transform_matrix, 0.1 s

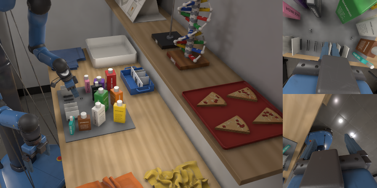R 438 -299 152, 0 0 -100, 0 -100 0, 94. L 259 204 127, 21 22 -95, 71 -70 -1, 14. Base. Camera 1169 -848 1133, -33 73 -59, 90 44 4
right matrix: 1.000 0.000 0.000 0.438 0.000 -1.000 0.000 -0.299 0.000 0.000 -1.000 0.152; gripper: 0.094
left matrix: 0.671 0.712 0.207 0.259 0.677 -0.703 0.218 0.204 0.300 -0.006 -0.954 0.127; gripper: 0.014
base: 0.000 0.000 0.000

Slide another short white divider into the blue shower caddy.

right matrix: 1.000 0.000 0.000 0.439 0.000 -1.000 0.000 -0.299 0.000 0.000 -1.000 0.152
left matrix: 0.674 0.709 0.206 0.241 0.677 -0.705 0.210 0.177 0.294 -0.002 -0.956 0.110
